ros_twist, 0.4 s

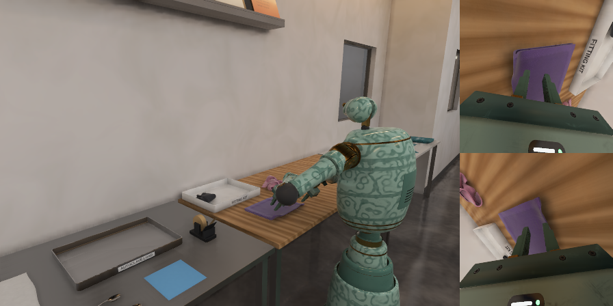R 376 49 75, 55 -6 -83, -82 15 -55, 27. L 415 255 71, 54 -7 -84, 82 -15 55, 27. Base. Camera -495 1449 706, 71 -67 -22, -69 -73 -1

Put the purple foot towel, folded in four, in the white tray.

right_twist: {linear: {x: -0.003, y: 0.026, z: 0.045}, angular: {x: 0.13, y: 0.30, z: -0.64}}
right_gripper: {position: 0.030}
left_twist: {linear: {x: 0.132, y: -0.026, z: 0.046}, angular: {x: 0.12, y: 0.30, z: -0.65}}
left_gripper: {position: 0.030}
cmd_vel: {linear: {x: 0.000, y: 0.000}, angular: {z: 0.000}}
